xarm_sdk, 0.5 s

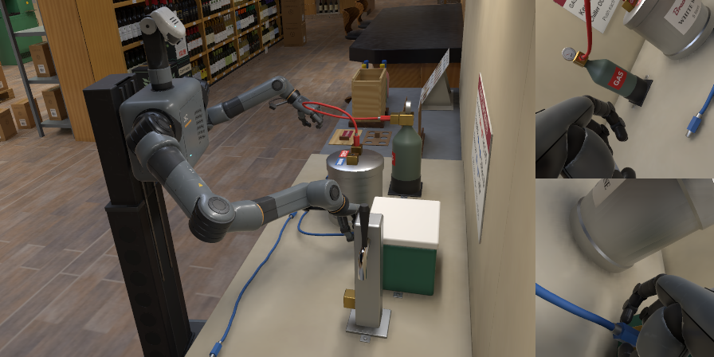R 607 -71 61, 27 -12 -96, 46 89 2, 10, tips 14 27 107, 26 64 110, 6 44 64, -14 42 57. L 444 551 192, 29 22 -93, -83 54 -13, 18, tips 17 -22 108, 26 -70 109, 6 -44 75, -13 -40 66. Base. Camera 611 -1353 872, -18 89 -42, 98 16 -9
right.set_servo_cartesian([607.4, -70.8, 60.5, 178.9, 17.0, 152.3])
right.set_gripper_position(91)
right.move_thumb(14.0, 27.4, 107.4)
right.move_index(25.5, 64.4, 110.2)
right.move_middle(5.6, 43.8, 64.4)
right.move_ring(-13.5, 42.4, 57.0)
left.set_servo_cartesian([443.8, 551.0, 192.2, -171.9, 19.8, -119.9])
left.set_gripper_position(163)
left.move_thumb(17.4, -22.1, 107.9)
left.move_index(26.1, -70.4, 109.2)
left.move_middle(5.6, -43.6, 75.0)
left.move_ring(-13.1, -40.3, 66.4)
base.move(0.0, 0.0, 0.0)

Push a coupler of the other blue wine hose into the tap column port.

right.set_servo_cartesian([596.6, -71.9, 77.4, 178.9, 17.0, 152.3])
right.set_gripper_position(160)
right.move_thumb(17.0, 22.4, 108.4)
right.move_index(26.5, 70.4, 109.2)
right.move_middle(5.6, 43.4, 73.6)
right.move_ring(-13.2, 40.1, 66.0)
left.set_servo_cartesian([443.7, 551.1, 192.2, -171.9, 19.8, -119.9])
left.move_thumb(17.2, -22.1, 108.2)
left.move_index(26.2, -71.1, 109.6)
left.move_middle(5.6, -43.7, 74.4)
left.move_ring(-13.2, -40.3, 66.5)
